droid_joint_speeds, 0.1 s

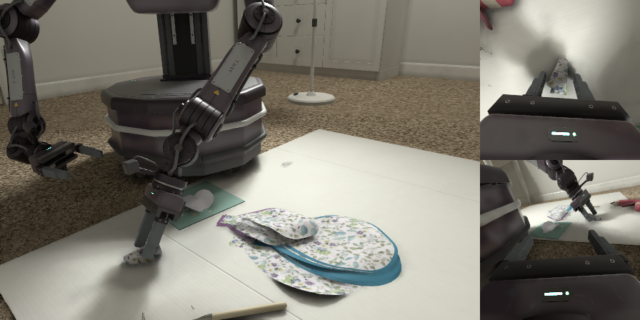R joints -1 52 -65 62 19 71 -137, 300 -248 111, 40 92 -7, 91 -40 -11, 110. L joints 41 3 -78 36 -20 -13 -151, 563 -40 29, 39 -38 -84, -87 -46 -20, 54. Torso joints 151. Camera 1169 144 449, -93 2 -37, 3 100 -3

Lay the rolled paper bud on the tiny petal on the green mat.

[0.00, 0.00, 0.00, 0.00, 0.00, 0.00, 0.00, 0.00, 0.00, 0.03, 0.00, 0.07, -0.01, -0.04, 0.01, 0.74, 0.000]
